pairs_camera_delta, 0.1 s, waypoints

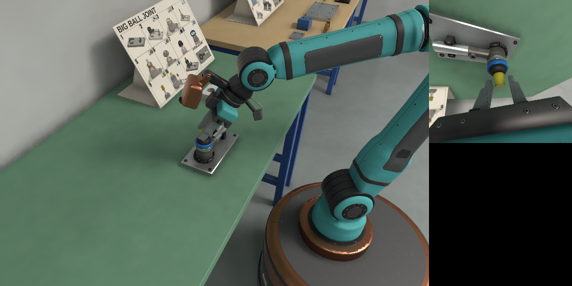R -31 -33 919, -57 64 51, 5 65 -76, 34. Camera 1506, 1 -76 -65

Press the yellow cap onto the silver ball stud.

position x=+0 y=-1 z=-1 rotation rx=+0.2 ry=-0.4 rz=-0.4
